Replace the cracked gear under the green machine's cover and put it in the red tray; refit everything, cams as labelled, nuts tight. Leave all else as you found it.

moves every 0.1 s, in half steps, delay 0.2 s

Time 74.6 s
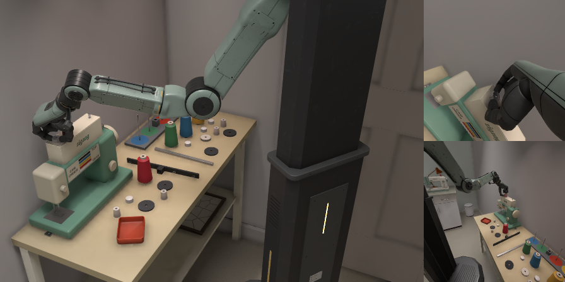C532 R381705570505595530402499518009t523536628i524574630m508554576r487551567e494661556

Rt499500500i500499500
Rt500499500i498500500
Ri499501500
Rt501499500
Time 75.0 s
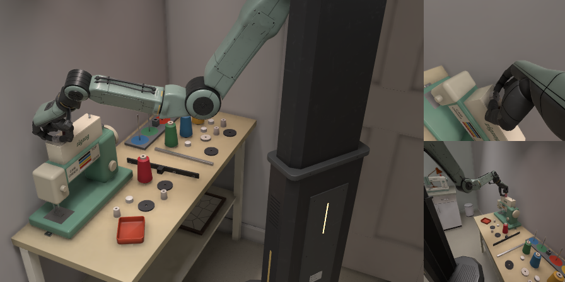C532 R381705569505595530402499518010t522535629i524575631m508554576r487551567e494661556

R500502500t500499500i500501500
Rt500494501i499504499m500500501r500500501
Rt499493499i499507499m500499506r500498506
Rt499495499i499508499m500500507r500499506
Rt499500499i499503500m500500507r500499506
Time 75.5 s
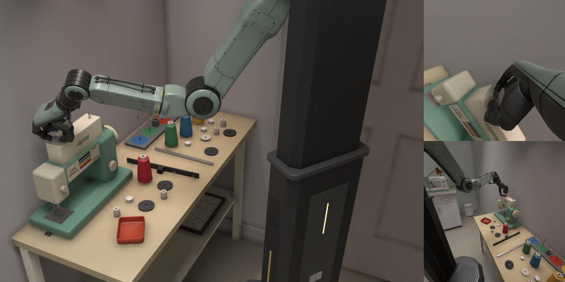C532 R381705570505595530402499518013t523533629i523577631m508554576r487551567e493661556

R499500498506506498500t500503500m500500507r500499506
R499500498513520494500i500498501m500499506r500499506
R499500496519530492500r500499505
R498500494523534493500m500500502
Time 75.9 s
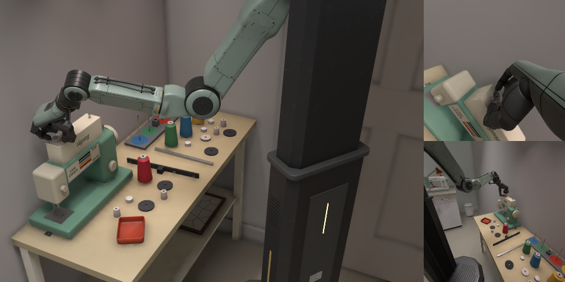C532 R381705570506595532402500520020t522529628i523583630m508553585r487550575e493661555

R499500496519526494500m500500501
hold
R502500501502502499500
R502500501
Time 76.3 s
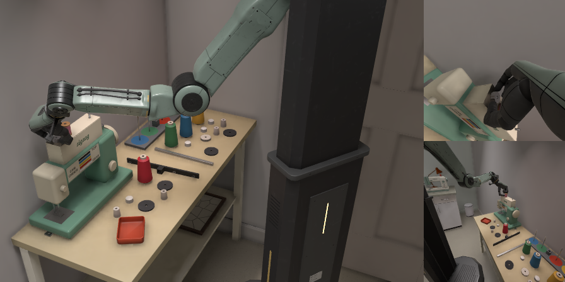C532 R381705569519589542409500541017t522531628i523582630m508552589r487549580e484654549

hold
R492500500
R482500503
R484500509
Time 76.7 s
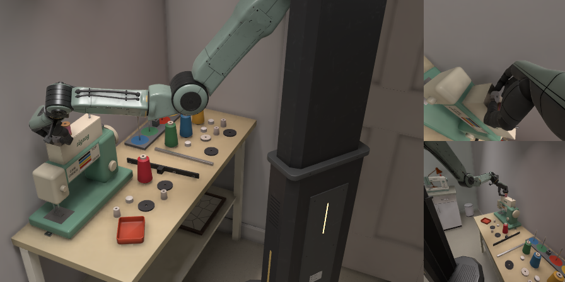C532 R381704569520588543409500542017t522531628i523582631m508552589r487549580e484654549

R493500517i500501500
R494500521
R492502523
R499502517t498503499
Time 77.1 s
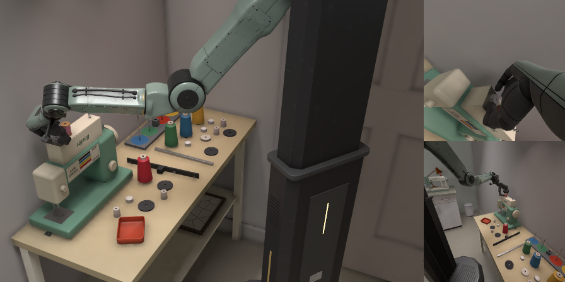C532 R379704570520588543409500542019t524529629i523582631m508552589r487549580e482652549

R511502503t499504498
R522502491t499504498
R531500485
R526500482t500500501
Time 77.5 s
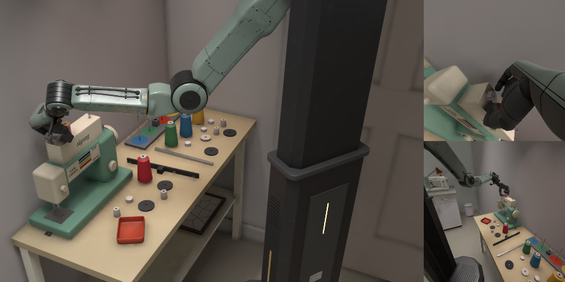C532 R381705572519588543409500542019t522530629i523582630m508552589r487549580e484654550

R506500484
R492502481t501499501i501496499
R489502478i501494498
R496502474i501493498
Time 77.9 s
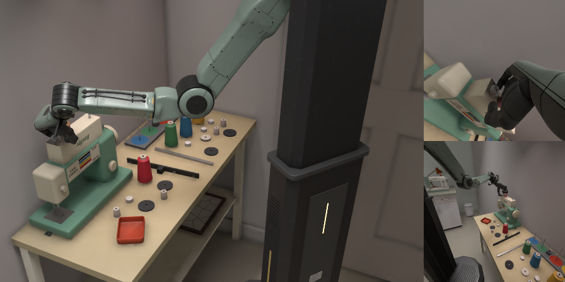C532 R385704570519588543409499542019t522532629i522587632m508552589r487549580e488657550

R508502472i501493498
R510502478i501492498
R502502487i502489497
R489502499i502488497
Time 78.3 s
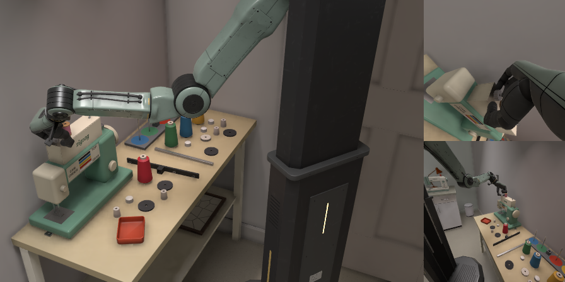C532 R383704565519588543409499542020t522531629i522588632m508552589r487549580e486655547

R474502510
R464500519i500502501
R463498522i499505501
R476500518
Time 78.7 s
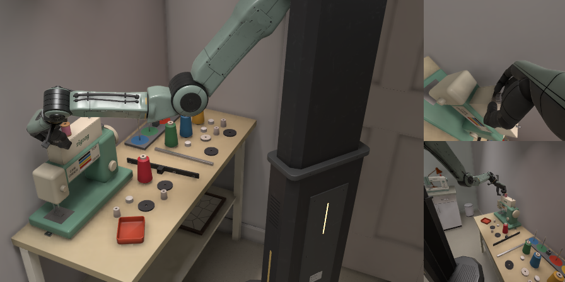C532 R380705564520588543409500542015t522531629i524577629m508552589r487549580e483653547

R494500516
R509498516
R520500517t497501499
R521500521
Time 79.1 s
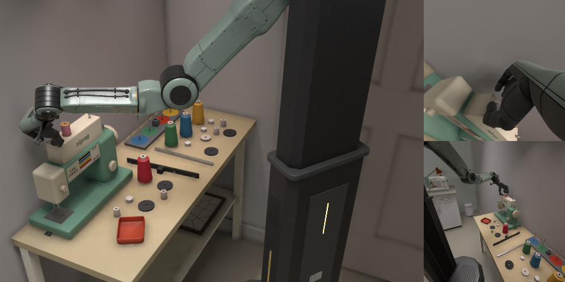C532 R375705568520588543409500542018t524530629i523581630m508552589r487549580e478649548

R518500526t493499500
R511500528
R503502530t491500500
R507502523t490502500
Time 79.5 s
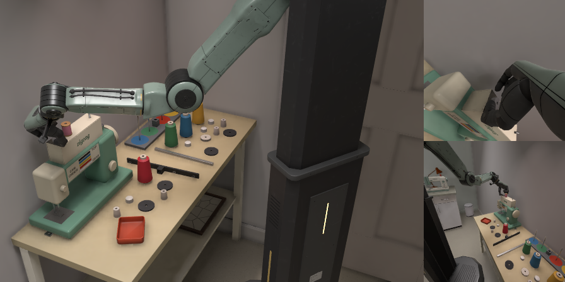C532 R378704569519588543409500542018t528530628i523582630m508552589r487549580e481652549

R517504514t489503499
R524502497t494504499
R531500485t500502499
R525500478t505500500
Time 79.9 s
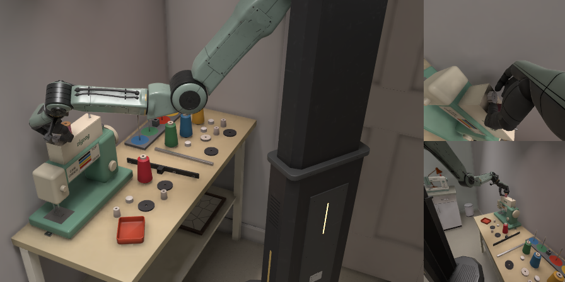C532 R381704573519588543409499542018t518530629i523582630m508552589r487549580e484654550

R506500479
R494500481t504499501
R489502476
R496502474i501494498
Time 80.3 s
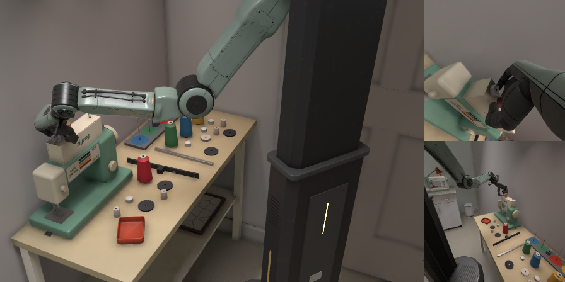C532 R385704570519588543409499543019t521531628i522586632m508552589r487549580e488657550

R508502472i501494499
R510502478i501493499
R500502487i502490497
R487502500i502489497
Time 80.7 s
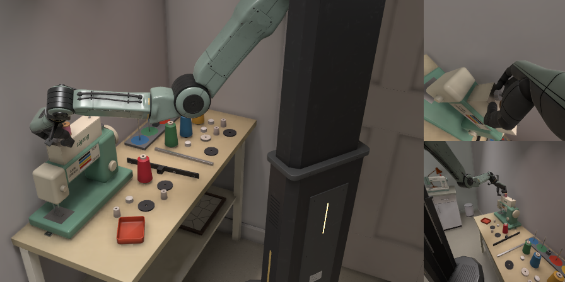C532 R383704565519588543409499542021t522530629i522588632m508552589r487549580e486655547

R472502512i501492497
R464500519i499501501
R464500519i499504501
R478500517
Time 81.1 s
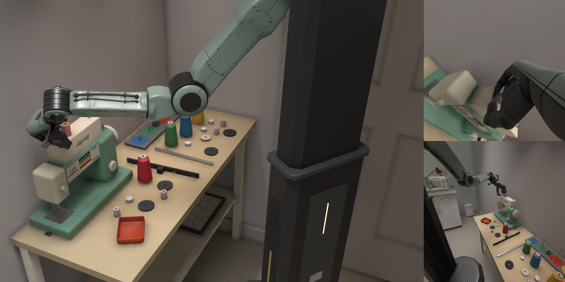C532 R380705564520588543409500542015t522530629i524577629m508552589r487549580e483652547

R496498516i500503501
R509498516i500501500
R518500518
R521500521t496500500
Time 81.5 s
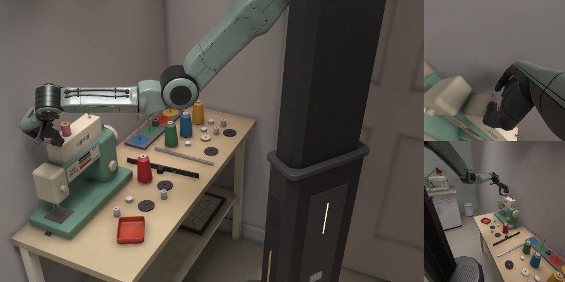C532 R375705568520588543409500542018t524530629i523581630m508552589r487549580e478649548

R518502526t494500500
R511502528t493500500
R502502529t492501500
R502504522t491503499
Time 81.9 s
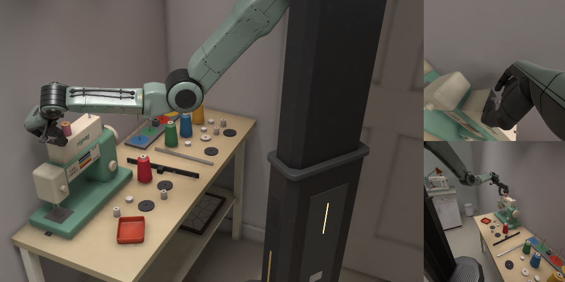C532 R378704569519588543409500542018t527529629i523582630m508552589r487549580e481652549

R512502507
R522500491t497504498
R532500480t501502499
R527500479t504500500
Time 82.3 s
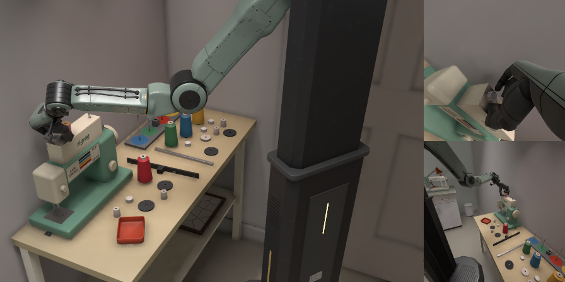C532 R381705573519588543409500542018t518530629i523582630m508552589r487549580e484654551

R507500483
R493502483t503499501
R491502478i501494499
R498502473i501494498
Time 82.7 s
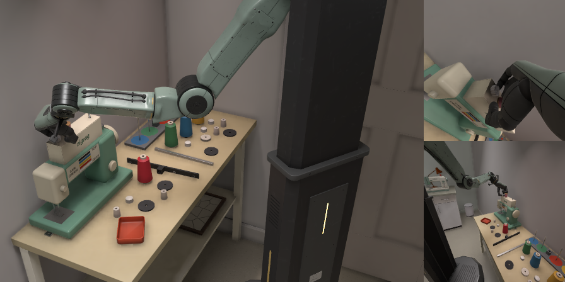C532 R385704570519588543409499542019t521531628i522587632m508552589r487549580e487657550

R508502472i501494498
R510502478i501492498
R500502487
R487502500i502488497
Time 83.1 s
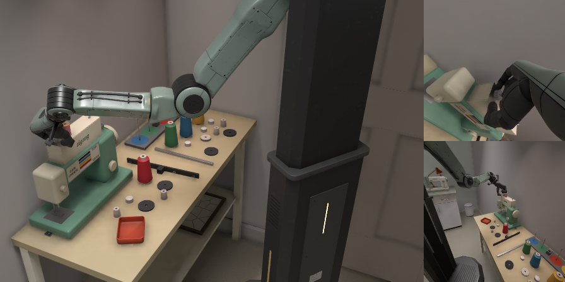C532 R383704565519588543409499542020t522531629i522588632m508552589r487549580e486655547

R474500510i501491497
R466500519i500501500
R465500521i499504501
R476500518i499505502
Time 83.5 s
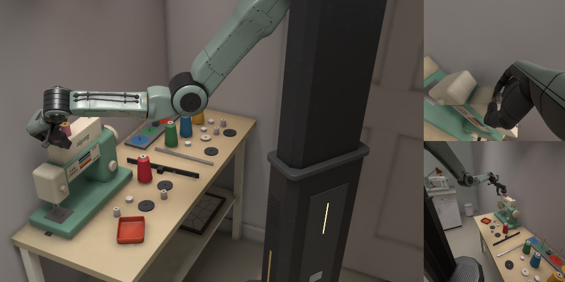C532 R380704564520588543409500542015t522531629i524577629m508552589r487549580e483653547

R493498517
R504498513
hold
hold
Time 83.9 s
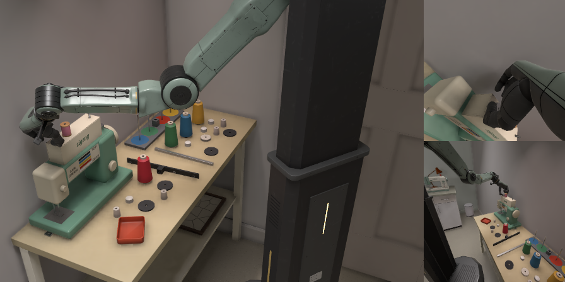C532 R375705568520588543409500542018t524530629i523581631m508552589r487549580e478649548

Rt496500500
R502500508t495500500
R507500510
R517500516t494500500
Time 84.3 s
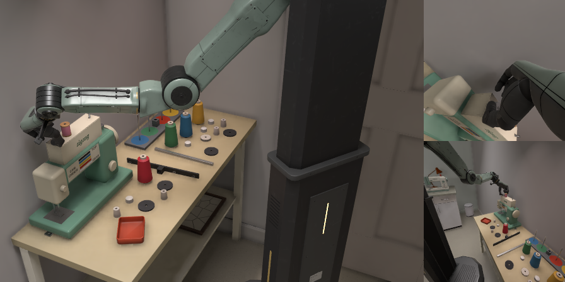C532 R375704568520588543409500542017t525530629i523582631m508552589r487549580e478649548

R521500523
R519500528t493500500
R509500531t492501500
R500502527t492503499
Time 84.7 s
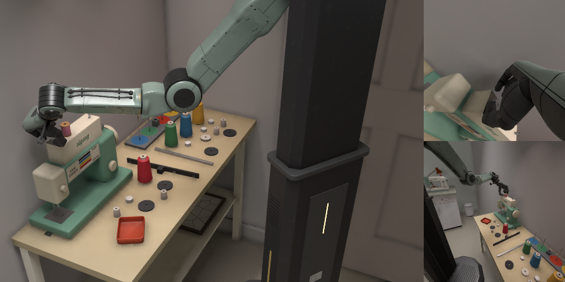C532 R377704569519588543409500542018t525529629i523582631m508552589r487549580e481651549

R499502517
R512500498t499504498
R526500484
R535498477t503502499
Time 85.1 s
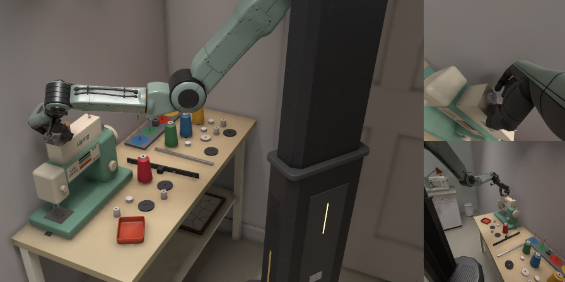C532 R380705574519588543409500542019t517529629i523582631m508552589r487549580e483653551

R529500479t505500500
R512502484t504499500i502489496
R501502481t503499501i503484495
R498502473t501499501i503482494
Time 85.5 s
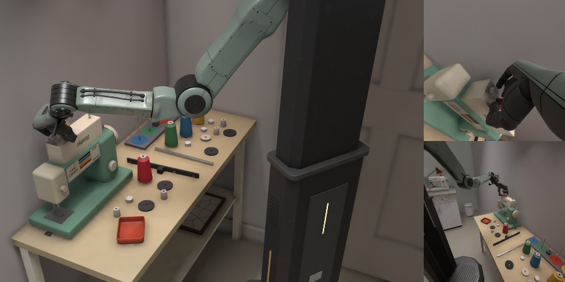C532 R384704570519588543409499542022t519532628i521595634m508552589r487549580e487657550

R500500473
R509500474
R511502480i502490496
R505502488i502488496
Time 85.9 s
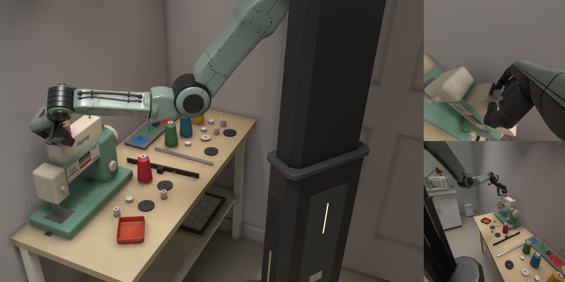C532 R383704566519588543409499542019t522531629i522586631m508552589r487549580e486655548

R490500501i501490497
R470498513i499501501
R462500520i499506502
R462502520
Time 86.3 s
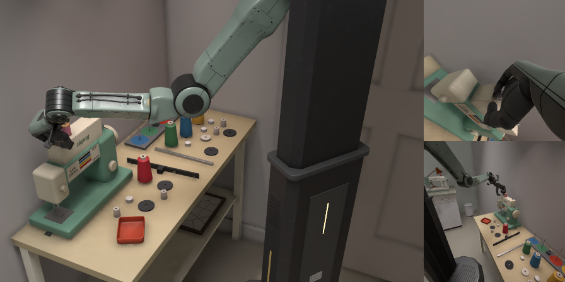C532 R382704563519588543409500542014t522531629i524575628m508552589r487549580e484654547

R476500518i499504502
R496498516
R513498515
R522500518
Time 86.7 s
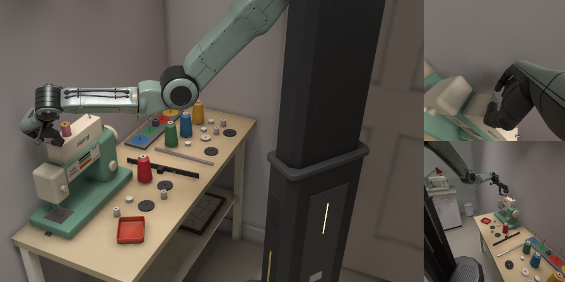C532 R375705567520588543409500542017t523530629i523581630m508552589r487549580e478649548

R521500523t496500500
R516500525t494500500
R506502527
R500502527t493502499
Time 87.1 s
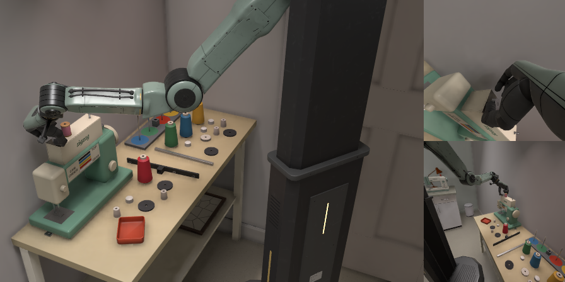C532 R378704569519588543409500542018t527530629i523582631m508552589r487549580e481651549

R501502518t493504498
R512502505
R524500491t498504498
R534498480t501503499
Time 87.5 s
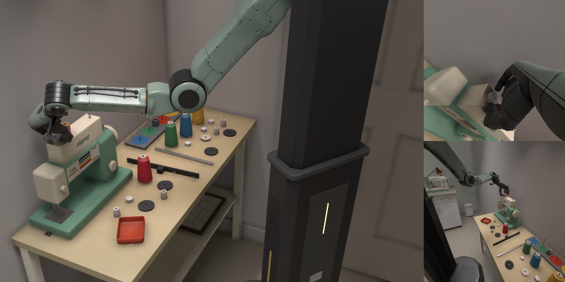C532 R380704573519588543409500542020t520528630i523582631m508552589r487549580e483653551

R529500477t503500500
R513502481t504499501i502491497
R503502480i503485495
R497502476
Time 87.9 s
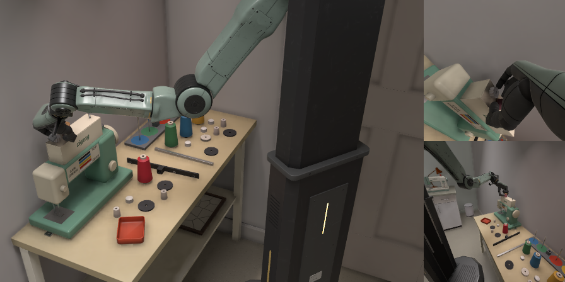C532 R384704570519588543409499542022t519532628i521594634m508552589r487549580e487657550

R496502474i501492496
R508500472i501491496
R510500478
R503500489i502489496
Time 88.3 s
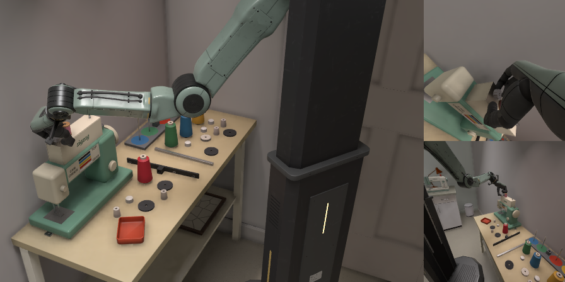C532 R383704566520588543409500542019t522531629i522585631m508552589r487549580e486655548

R490498501i502489497
R472496512i501495499
R464500519i499503502
R462502520i499506503
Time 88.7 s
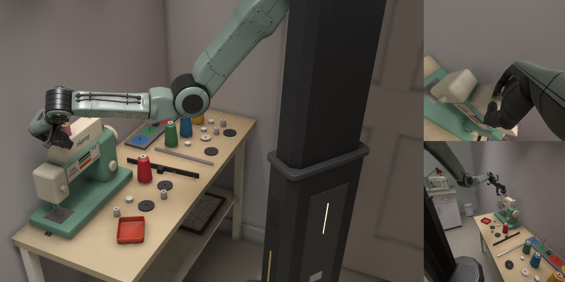C532 R382704563520588543409500542015t522531629i524577628m508552589r487549580e484654547

R475500516i499506502
R496498514
R511498516t499500500
R522500518
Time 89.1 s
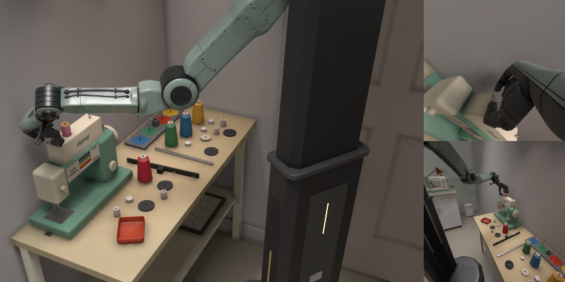C532 R375705567520588543409500542017t523531629i523581630m508552589r487549580e478649548

R521500523t496499500
R516502526t495499500
R508500527t493501500
R500502527
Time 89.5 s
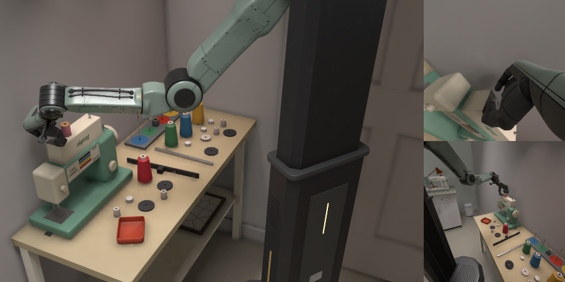C532 R378704569520588543409500542018t526530629i523582630m508552589r487549580e481651549

R501502518t493504499
R511500503t496505498
R524500489t499504498
R533498478t501502499
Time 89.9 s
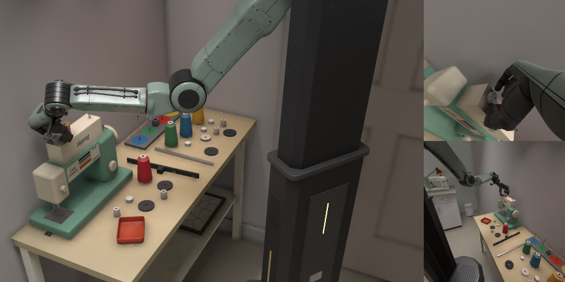C532 R380704573519588543409500542020t520528630i523582630m508552589r487549580e483653551

R527498477t503500500
R506498484t504499500
R493502483i501495498
R489502478t501499500i501493498
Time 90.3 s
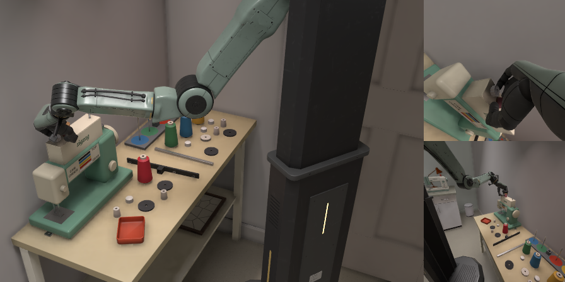C532 R385704570519588543409499542018t519532628i522587632m508552589r487549580e488657550

R499500475i501493498
R509498474i501493498
R509498481i501493498
R499500490i501491497
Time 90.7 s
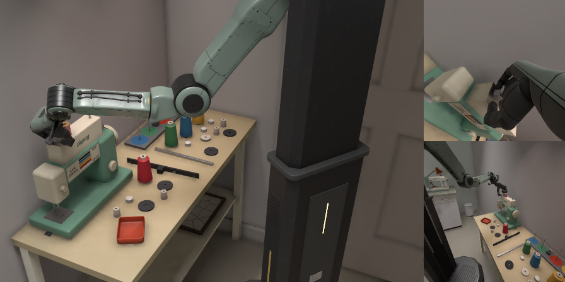C532 R383704566520588543409500542019t522531628i522585631m508552589r487549580e486655548

R485500498
R471498507i501492497
R464498513
R465500517i499503501
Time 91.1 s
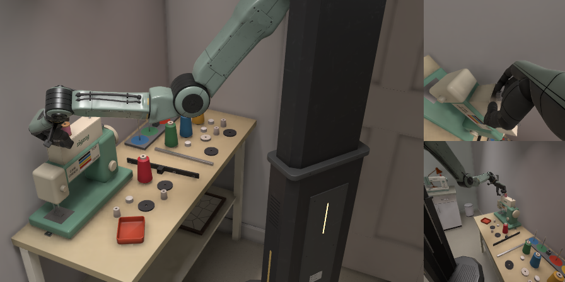C532 R383704564520588542409500542018t522531628i523582631m508552589r487549580e484654547

R477500521i499505501
R494498521i499505501
R504498513i500502501
hold
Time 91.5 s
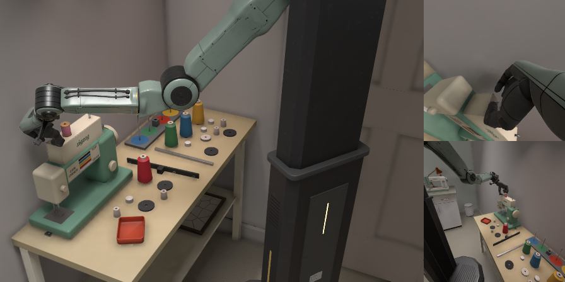C532 R375704567520588543409500542017t523530628i523580630m508552589r487549580e478649548

hold
Rt496500501
Rt495500501
R510500512
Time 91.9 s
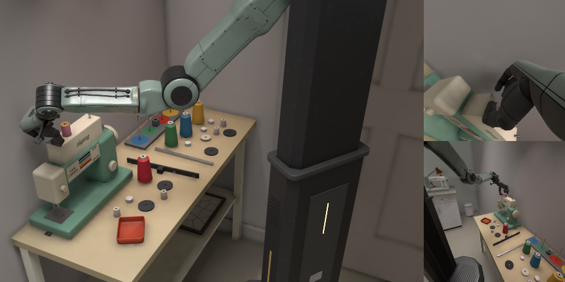C532 R375704568520588543409500542018t525530628i523582630m508552589r487549580e478649548

R520500517t494501500
R521500523
R516502526t493501500
R507502529t493502500
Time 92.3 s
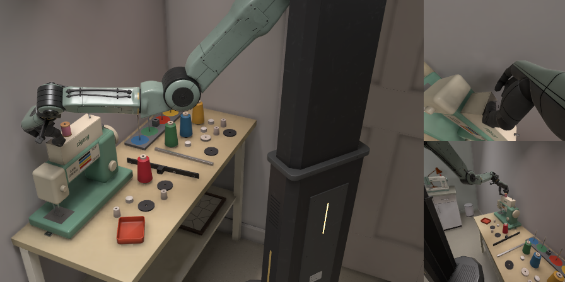C532 R377704568520588543409500542018t525530629i523582631m508552589r487549580e480651548

R498502528
R498500515t496504498
R511500497t500504498
R526498482t501504498
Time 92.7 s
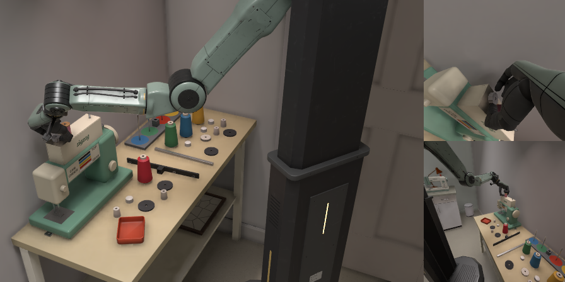C532 R380704573520588543409500542020t518528630i523582631m508552589r487549580e482653550

R535498479t503503499
R526498482t504500500
R504500486t504498501
R494502485
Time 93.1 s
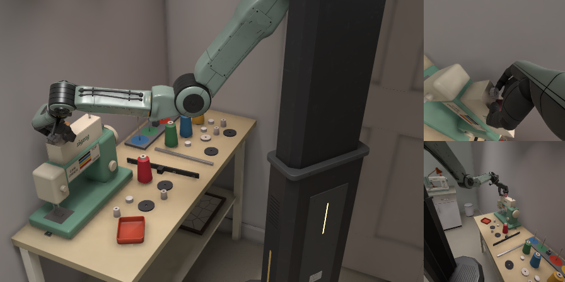C532 R384704571519588543409499542016t518532628i523583631m508552589r487549580e487656550

R491502478i501494497
R498500473i501494498
R509500474i501493498
R509500481i501493498
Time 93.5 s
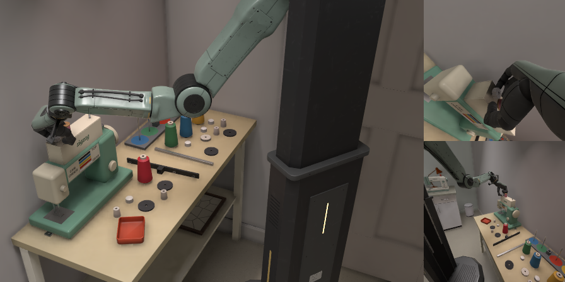C532 R383704568520588542409500543019t522531629i522586632m508552589r487549580e486655549

R499498490i501492497
R483498505
R466500512i499500500
R463502515i499503501
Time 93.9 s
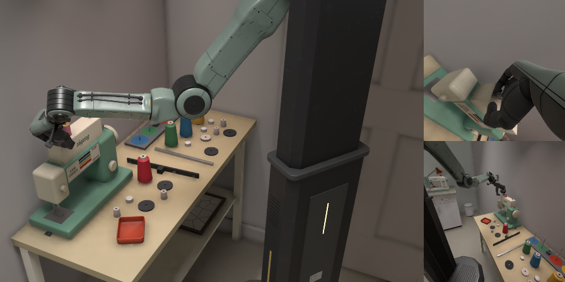C532 R384704563520588543409500542016t522530629i523579629m508552589r487549580e486655547

R465500517i499504502
R478498517
R494498516
R510498514
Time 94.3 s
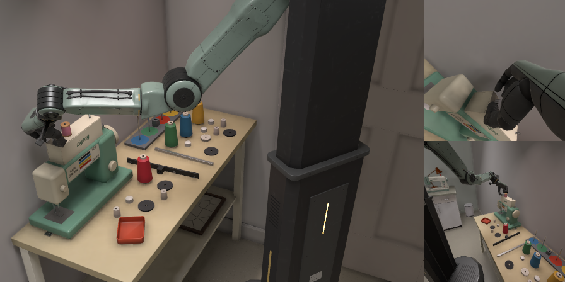C532 R376704566520588543409500542017t522530629i523581630m508552589r487549580e479649547

R522500516t498501499
R521500521
R514502525t495501500
R504500526t495502499
